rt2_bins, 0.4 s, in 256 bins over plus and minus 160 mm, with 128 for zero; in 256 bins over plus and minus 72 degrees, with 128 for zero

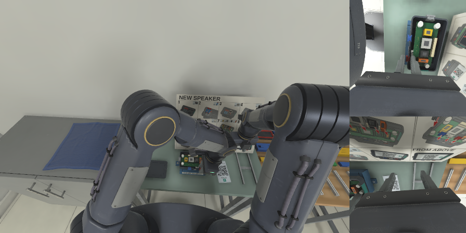R 425 -273 72, 0 0 -100, 10 -99 0, 69. L 323 -101 60, 0 20 -98, 100 1 0, 15. Base. Camera 52 4 695, 68 5 -73, 7 -100 0

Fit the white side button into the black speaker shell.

0 128 128 128 128 128 128 96 136 138 146 124 129 121 207 128 128 128
